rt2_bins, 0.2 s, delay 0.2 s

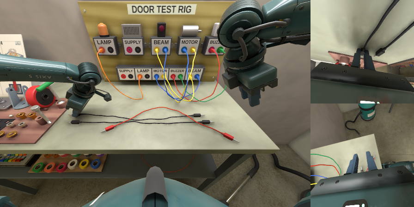R 356 -273 152, 0 -58 -82, -100 1 -1, 24. L 434 335 16, -3 58 -82, -100 -5 0, 11. Base. Head 0 40. Camera 114 0 335, 77 0 -64, 0 -100 0

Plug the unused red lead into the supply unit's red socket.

0 122 131 116 128 128 109 199 131 114 143 129 128 107 255 128 128 128 128 128
